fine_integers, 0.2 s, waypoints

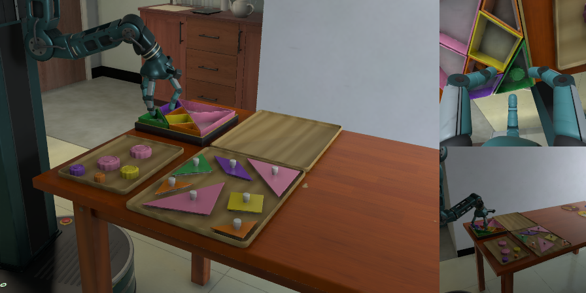R 363 58 75, -1 1 -100, -87 -49 0, 64, tips 0 -41 152, 35 20 153, -35 20 152. Base. Camera 828 -1194 530, -19 90 -40, 97 23 4
36301,5818,7489,-27044,15894,191,6446,0,-4097,15230,3471,2004,15258,-3511,2027,15241,0,0,0

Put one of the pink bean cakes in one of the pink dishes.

36903,-1228,7489,-26913,15831,3366,7813,0,-4725,15227,4087,2398,15256,-4099,2404,15288,2,0,-2
